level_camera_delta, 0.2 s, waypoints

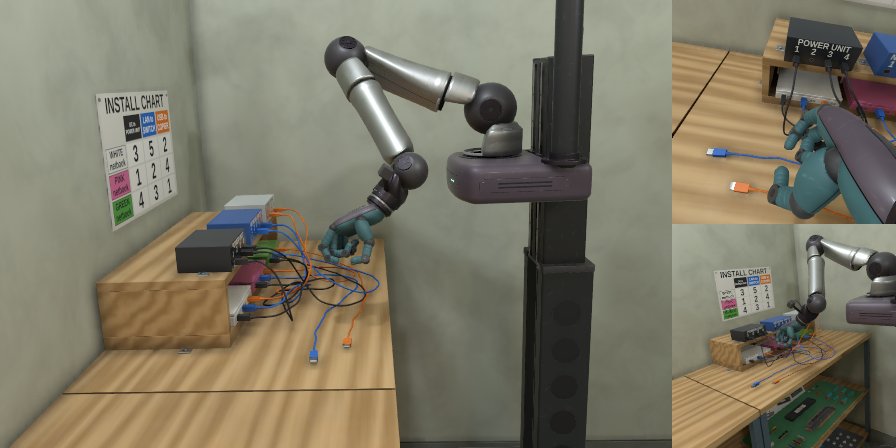R 1 357 1178, -13 88 -46, -96 0 27, 11, tips 17 29 106, 18 66 108, 6 44 74, -10 41 66, -21 39 59. Base. Camera 496, -1 22 97, 100 5 0

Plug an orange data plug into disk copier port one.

R502562487499484500499t499501500i500500501m500500500r500500499l501500499 B500500500
